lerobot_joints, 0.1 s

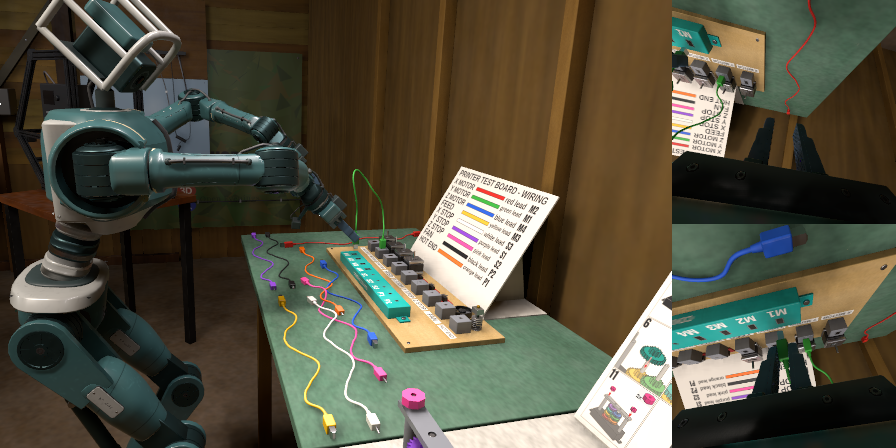R joints 91 6 -105 80 47 -68 89, 607 33 90, 71 0 -71, 0 100 -1, 13. L joints 123 56 -123 116 62 -55 70, 551 251 199, 70 -1 -71, 2 100 0, 26. Torso joints 335. Base. Camera 209 -1224 467, 26 93 -25, 97 -26 3
{"right_j1.pos": 91.3, "right_j2.pos": 5.6, "right_j3.pos": -105.3, "right_j4.pos": 80.1, "right_j5.pos": 47.0, "right_j6.pos": -68.5, "right_j7.pos": 89.0, "right_grip.pos": 12, "left_j1.pos": 123.2, "left_j2.pos": 56.2, "left_j3.pos": -123.3, "left_j4.pos": 116.0, "left_j5.pos": 61.6, "left_j6.pos": -55.3, "left_j7.pos": 70.0, "left_grip.pos": 24, "t1.pos": 334.8, "forward.pos": 0.0, "left.pos": 0.0, "turn_left.pos": 0.0}

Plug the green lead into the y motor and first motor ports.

{"right_j1.pos": 90.0, "right_j2.pos": 5.3, "right_j3.pos": -105.6, "right_j4.pos": 79.9, "right_j5.pos": 45.8, "right_j6.pos": -68.1, "right_j7.pos": 90.5, "right_grip.pos": 0, "left_j1.pos": 123.2, "left_j2.pos": 56.2, "left_j3.pos": -123.3, "left_j4.pos": 116.0, "left_j5.pos": 61.6, "left_j6.pos": -55.3, "left_j7.pos": 70.0, "left_grip.pos": 24, "t1.pos": 334.8, "forward.pos": 0.0, "left.pos": -0.1, "turn_left.pos": 0.0}
